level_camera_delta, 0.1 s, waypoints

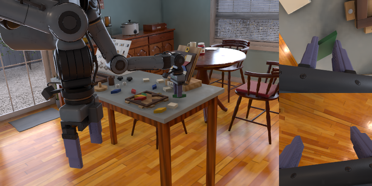R -144 327 549, 0 100 0, 28 0 96, 94. L 192 561 1514, 0 100 1, -34 0 94, 30. Base. Camera 607, -2 34 94, 100 7 0

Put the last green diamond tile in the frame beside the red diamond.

R500500500 L382478499499419500470 B500500500
